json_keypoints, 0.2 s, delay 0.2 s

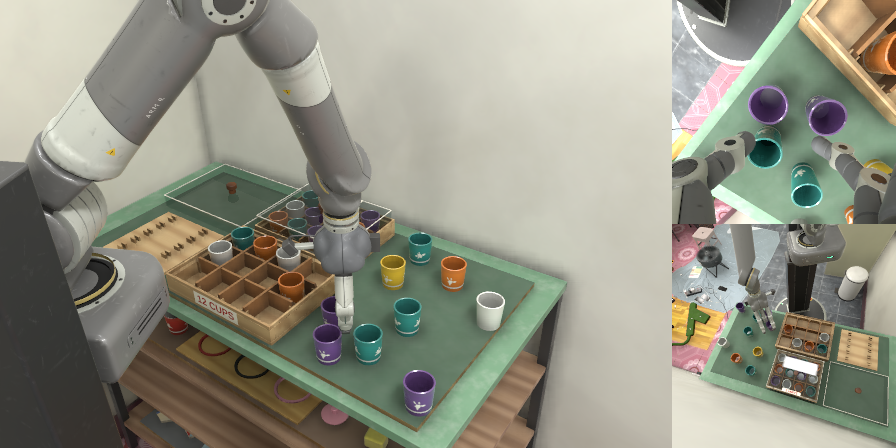R 332 -327 116, 1 1 -100, 97 23 1, 64, tips 0 -45 176, 30 125 157, 0 43 178, -30 125 157. Base. Camera -530 -535 835, 83 21 -52, 22 -98 -5
{"arm": {"points": [330.4, -327.4, 235.7, 290.5, -336.2, 115.3, 372.5, -317.0, 116.2], "thumb": [0.0, -45.0, 176.0], "index": [30.3, 124.9, 156.6], "middle": [0.0, 42.5, 178.4], "ring": [-30.3, 124.9, 156.8]}, "base": [0.0, 0.0, 0.000]}

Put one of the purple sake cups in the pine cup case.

{"arm": {"points": [253.9, -421.8, 235.4, 214.5, -408.3, 115.0, 295.3, -436.7, 115.8], "thumb": [0.0, -45.5, 176.0], "index": [30.3, 124.8, 156.8], "middle": [0.0, 43.7, 178.4], "ring": [-30.3, 124.8, 156.9]}, "base": [-0.1, 0.0, 0.000]}
